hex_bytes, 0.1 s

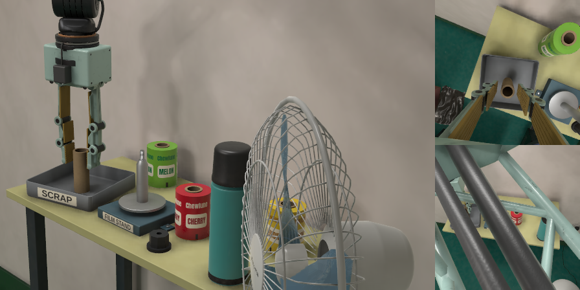R -283 500 1429, 0 100 0, 88 0 -48, 56. Camera 590, 1 31 95, 100 -3 0

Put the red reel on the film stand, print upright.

800800778800800800AA3
